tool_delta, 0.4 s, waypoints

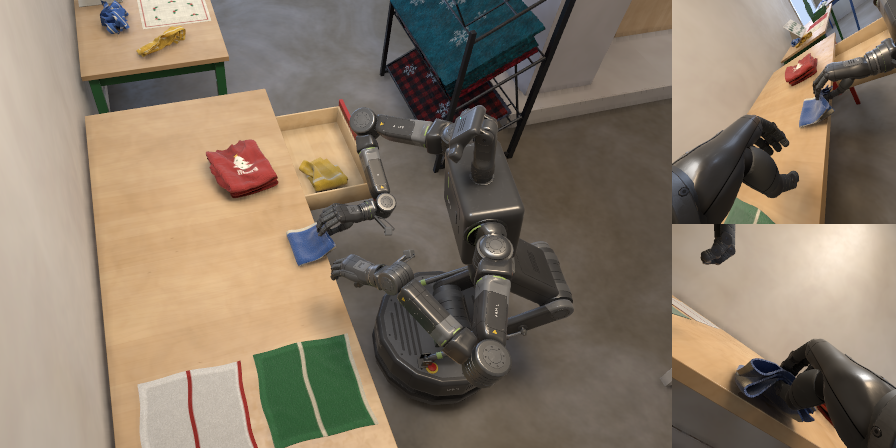R 51 1550 1184, -74 59 -31, -55 -80 -23, 4, tips 17 42 122, 21 61 126, 4 60 126, -13 54 122, -27 56 109. L 125 1460 959, -19 97 15, 75 24 -62, 40, tips 15 -20 124, 21 -74 125, 4 -75 125, -13 -75 121, -27 -77 109. Base. Camera 2383, 5 78 62, 100 -6 0

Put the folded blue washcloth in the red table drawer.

R475592456531499501496t501513495i499487495m500494497r500499500l500500500 L500500500t500500500i500500500m500500500r500500500l500500500 B500500500
